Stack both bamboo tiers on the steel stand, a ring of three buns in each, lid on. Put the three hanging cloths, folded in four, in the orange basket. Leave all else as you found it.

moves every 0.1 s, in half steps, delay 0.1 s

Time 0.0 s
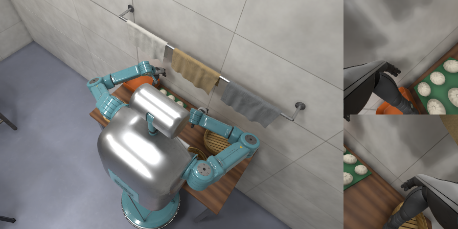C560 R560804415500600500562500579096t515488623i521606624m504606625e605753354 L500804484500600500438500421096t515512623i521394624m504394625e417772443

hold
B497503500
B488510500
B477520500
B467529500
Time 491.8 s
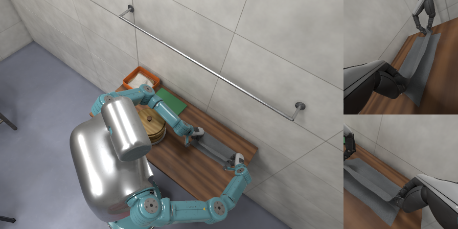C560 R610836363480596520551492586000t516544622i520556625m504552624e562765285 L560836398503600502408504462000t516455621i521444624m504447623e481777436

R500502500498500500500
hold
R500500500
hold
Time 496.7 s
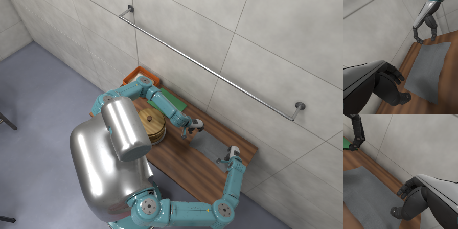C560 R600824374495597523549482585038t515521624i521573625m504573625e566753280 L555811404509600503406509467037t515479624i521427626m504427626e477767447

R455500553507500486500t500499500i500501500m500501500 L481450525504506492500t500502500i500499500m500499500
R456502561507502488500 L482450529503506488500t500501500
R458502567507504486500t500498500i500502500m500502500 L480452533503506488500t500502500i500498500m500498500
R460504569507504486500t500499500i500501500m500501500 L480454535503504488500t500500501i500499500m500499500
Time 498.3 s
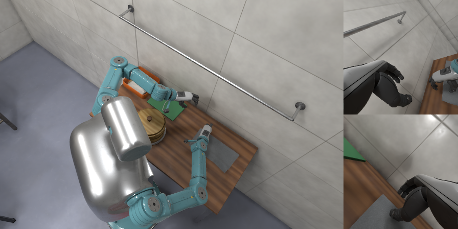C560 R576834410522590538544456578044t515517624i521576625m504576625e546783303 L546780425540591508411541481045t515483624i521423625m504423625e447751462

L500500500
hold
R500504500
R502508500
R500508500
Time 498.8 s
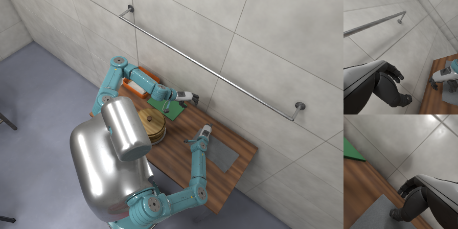C560 R576835410522590538544456578044t515517624i521576625m504576625e546783303 L546780425540591508411541481045t515483624i521423625m504423625e447751462

R500508500
R500508500
R500510500
R500510500
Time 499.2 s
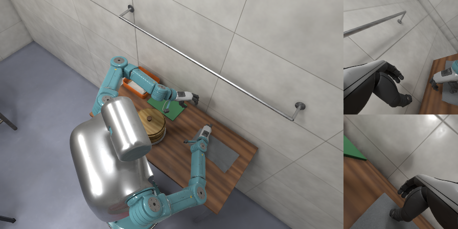C560 R576837410522590538544456578044t515517624i521576625m504576625e545784304 L546780425540591508411541481045t515483624i521423625m504423625e447751462

R500508500
R500508500
R500508500
R500508500
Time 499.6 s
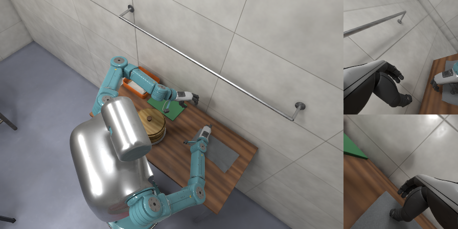C560 R576838410522590538544456578043t515518624i521576625m504576625e544785304 L546780425540591508411541481045t515483624i521423625m504423625e447751462

R500500500
hold
hold
hold
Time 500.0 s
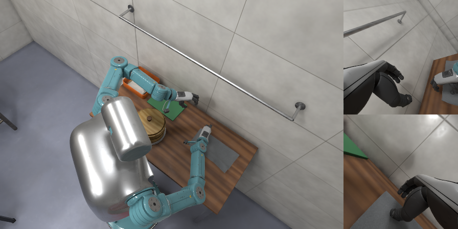C560 R576838410522590538544456578043t515518624i521576625m504576625e544785304 L546780425540591508411541481045t515483624i521423625m504423625e447751462

Rt500499501
hold
R498500498
R492502496
R484504495t501498500
R476504493
R473504492
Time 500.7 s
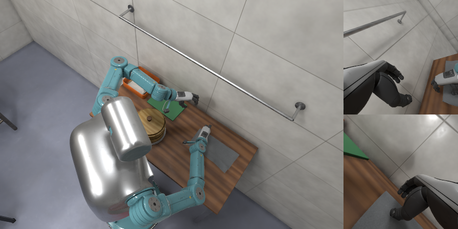C560 R574838410522590538544456578042t515519625i521576625m504576625e543786302 L546780425540591508411541481045t515483624i521423625m504423625e447751462

R471502492t501496500
R471502490
R471502490
R471502490t501496500
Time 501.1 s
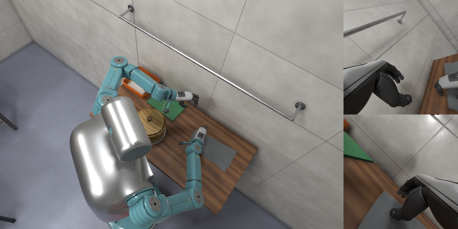C560 R568838408522590538544456578043t515518624i521576625m504576625e542789299 L546780425540591508411541481045t515483624i521423625m504423625e447751462

R471504490t501496500
R471502490
R471502488
R471504488
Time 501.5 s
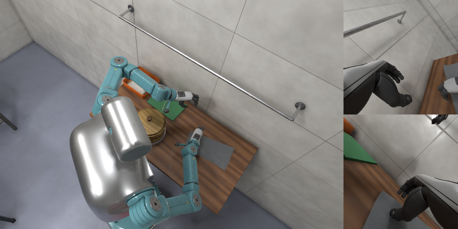C560 R561838405522590538544456578044t515517624i521576625m504576625e540792296 L546780425540591508411541481045t515483624i521423625m504423625e447751462

R471504488e493510486
R473504488e495508486
R475502487t500496501e493508486
R479502489e491508489
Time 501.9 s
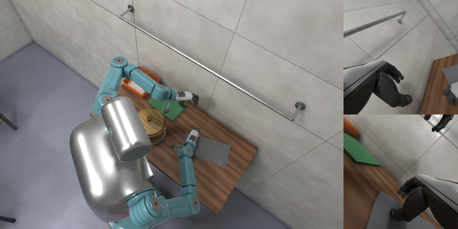C560 R556838403522590538544456578044t515517624i521576625m504576625e538794293 L546780425540591508411541481045t515483624i521423625m504423625e447751462

R484504493e492506493
R490504495e494504494
Re498504496
hold
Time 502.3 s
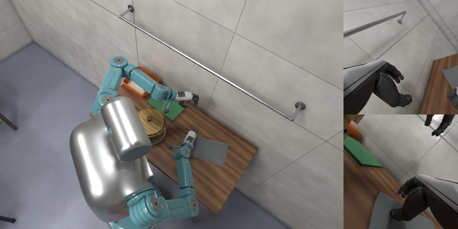C560 R553838402522590538544456578044t515517625i521576625m504576625e537794292 L546780425540591508411541481045t515483624i521423625m504423625e447751462

hold
hold
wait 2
Rt501496500 B499500500
B498500500
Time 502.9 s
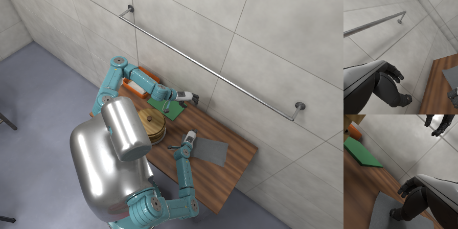C560 R553838402522590538544456578044t515518624i521576625m504576625e537794292 L545780425540591508411541481045t515483624i521423625m504423625e447751462

B497499500
B496499500
B496499500
B495499500
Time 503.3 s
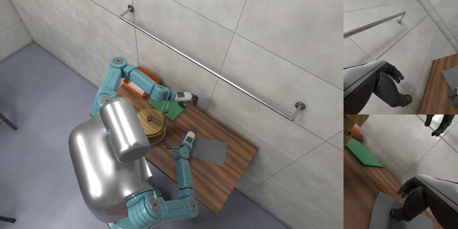C560 R552838400522590538544456578044t515518624i521576625m504576625e536794291 L544780424540591508411541481045t515483624i521423625m504423625e446751461

Rt500495500 B494499500
B493499500
B493498500
B493498500
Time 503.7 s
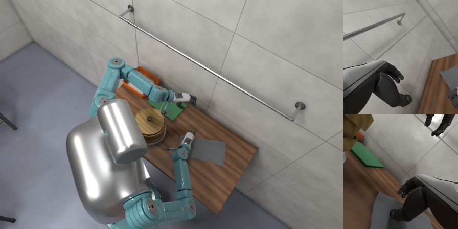C560 R549838398522590538544456578045t515517624i521576625m504576625e534794289 L541780422540591508411541481045t515483624i521423625m504423625e443751460

B492498500
B491499500
Rt500496501 B491499500
B491498500
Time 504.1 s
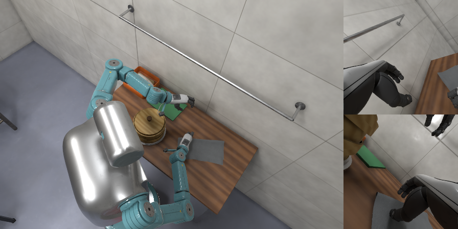C560 R546838397522590538544456578045t515517624i521576625m504576625e531794287 L539780420540591508411541481045t515483624i521423625m504423625e440751457

B490497500
B490498500
B490498500
B490498500
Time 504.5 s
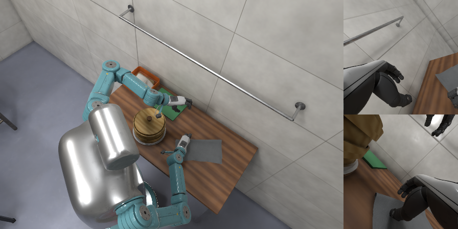C560 R543838394522590538544456578044t515517625i521576625m504576625e527794284 L535780417540591508411541481045t515483624i521423625m504423625e437751455

Rt501496500 B489498500
B489498500
B490498500
R500504500 B491498500
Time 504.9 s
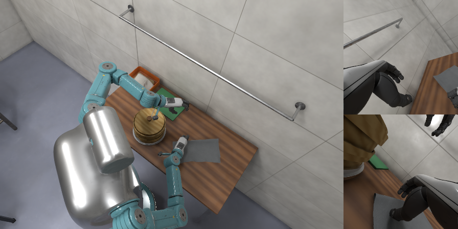C560 R539838391522590538544456578044t515517624i521576625m504576625e523794281 L531780414540591508411541481045t515483624i521423625m504423625e433751452

B491498500
B490498500
B490498500
B491498500
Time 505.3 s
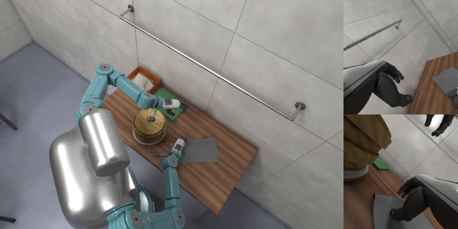C560 R535838388522590538544456578044t515517624i521576625m504576625e520794278 L527780411540591508411541481045t515483624i521423625m504423625e429751449

B492498500
B493499500
Rt500495500 B493499500
B493499500
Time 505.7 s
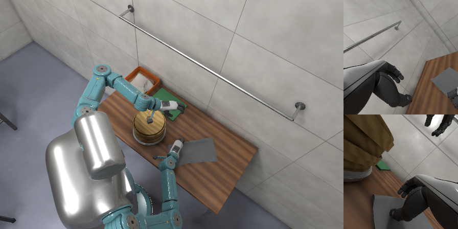C560 R532838386522590538544456578044t515517624i521576625m504576625e517794276 L525780410540591508411541481045t515483624i521423625m504423625e426751447

B494499500
B495499500
B496499500
Rt501496501 B497499500
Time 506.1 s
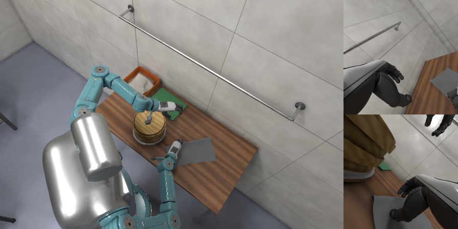C560 R530838385522590538544456578044t515517624i521576625m504576625e515794275 L523780408540591508411541481045t515483624i521423625m504423625e424751445

B497499500
hold
hold
B497499500
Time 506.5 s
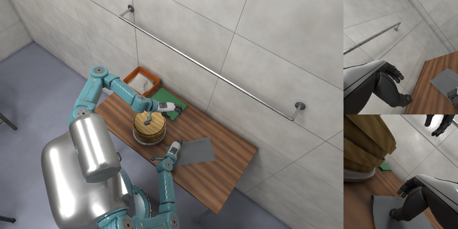C560 R530838384522590538544456578044t515517625i521576625m504576625e514794274 L522780407540591508411541481045t515483624i521423625m504423625e424751445

B487497500
B473495500
B461492499
Rt500494500 B456491499
